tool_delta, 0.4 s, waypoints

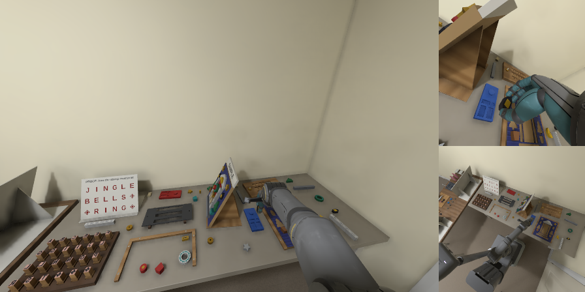R 172 485 470, -6 100 6, 23 -5 97, 24, tips 13 22 104, 21 59 105, 4 58 105. Base. Camera 635, 0 39 92, 100 0 0

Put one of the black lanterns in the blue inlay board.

R432591531497506463486t501515495i498491498m500491497 B500500500
